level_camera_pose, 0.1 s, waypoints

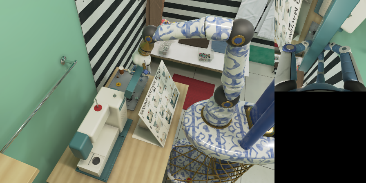R -11 745 745, -26 96 10, -90 -27 33, 30, tips 0 -34 147, 14 11 143, -14 11 143. Base. Camera 1102, 0 77 64, 100 1 0
R497686436474596510410473533030t500500500i500500500m500500500 B500500500

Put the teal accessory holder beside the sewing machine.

R496685427482598507407481532015t500520493i500488497m500488497
